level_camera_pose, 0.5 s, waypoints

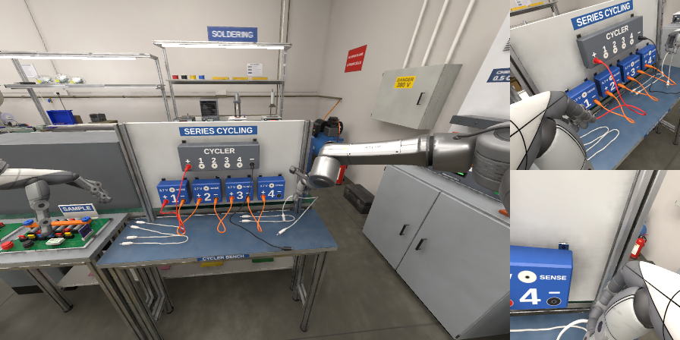R 168 417 593, -33 93 14, 38 -1 93, 0, tips 19 44 122, 20 55 123, 7 49 67, -11 47 60. L -435 280 333, 33 94 -10, -26 -1 -96, 104, tips 9 10 133, 25 -112 135, 6 -113 135, -11 -113 131. Base. Camera 1339, 0 44 90, 100 0 0
R542604398467593514538499593000t500500500i500500500m500500500r500500500 L391570333533594490474499404104t500500500i500500500m500500500r500500500 B500500500

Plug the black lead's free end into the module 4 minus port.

R566643398476597506527500596000t501512496i501491495
